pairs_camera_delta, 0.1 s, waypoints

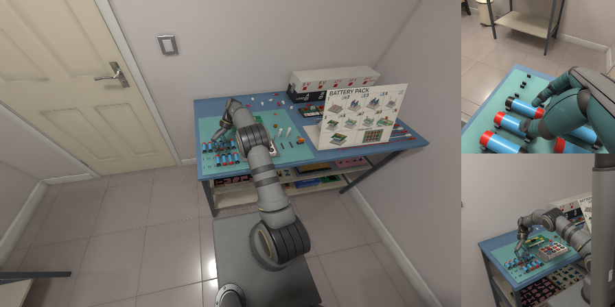R -46 -11 748, 23 92 32, -97 23 3, 13, tips 13 21 105, 12 57 106, 5 37 62. Base. Camera 651, 0 -61 -80

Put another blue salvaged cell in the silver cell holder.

position x=-21 y=+19 z=+10 rotation rx=-7.0 ry=+1.9 rz=-0.8 grip=-1 thumb thumb_x=+0 thumb_y=+0 thumb_z=+0 index index_x=+1 index_y=+0 index_z=+0 middle middle_x=+0 middle_y=+0 middle_z=+0 | base forward=+0 left=+0 turn_left=+0.1
